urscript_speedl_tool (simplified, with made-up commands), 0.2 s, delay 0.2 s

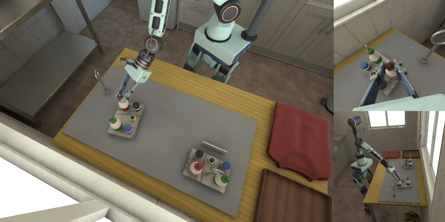R -199 652 388, -56 70 -44, -62 -1 78, 28. Base. Camera 803, 2 90 43, 100 -2 0

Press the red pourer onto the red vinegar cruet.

speedl(in_tool([-0.027, -0.004, 0.021, 0.00, -0.05, 0.00]), a=5)
rq_move(225)
set_base([0.000, 0.000, 0.00])
